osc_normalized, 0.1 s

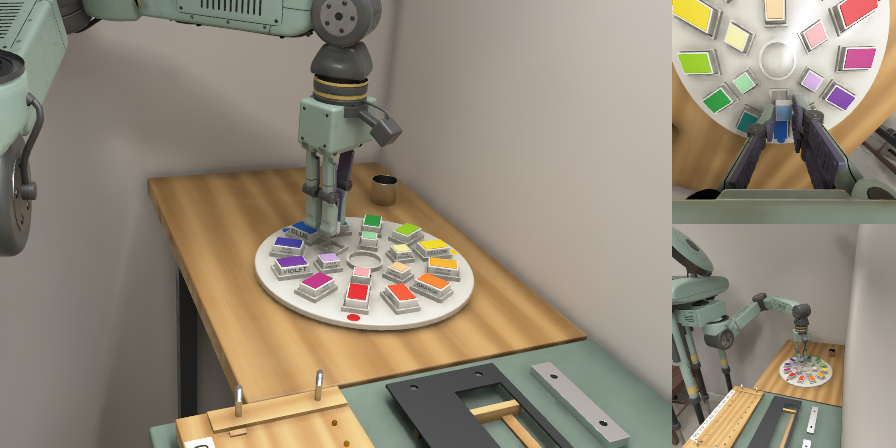R 627 132 63, 0 -1 -100, -88 -47 1, 19. Camera 291 -616 438, 38 82 -43, 92 -38 8

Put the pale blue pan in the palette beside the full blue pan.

[0.005, 0.002, -0.015, 0.006, 0.001, 0.011, 0.77]
